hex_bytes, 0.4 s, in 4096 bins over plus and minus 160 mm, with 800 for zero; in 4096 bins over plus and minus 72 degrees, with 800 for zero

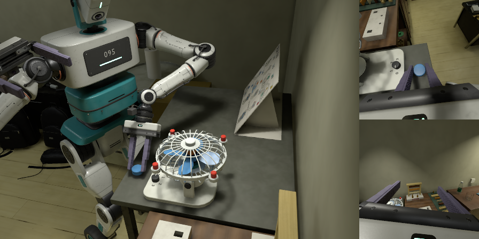R -326 272 634, 86 15 -50, -51 14 -85, 128. L -200 735 829, -18 78 -60, -96 0 29, 41. Base. Camera 773, -3 54 84, 100 6 0

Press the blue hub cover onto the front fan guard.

800800800800800800000AA37884C081B8037E1C24800800800
